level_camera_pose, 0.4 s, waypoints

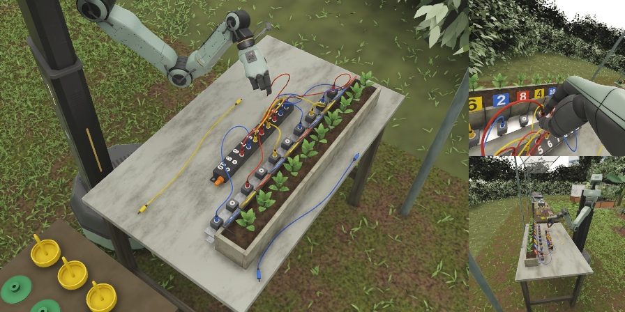R 125 1228 1326, 33 94 -9, 13 -14 -98, 0, tips 20 44 148, 22 70 150, 8 54 76, -14 51 68. Base. Camera 2270, 0 77 63, 100 0 0
R531807582533594491513486402000t500500500i500500500m500500500r500500500 B500500500

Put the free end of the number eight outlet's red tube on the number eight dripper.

R545822574546589494492497400000t502511496i502488496
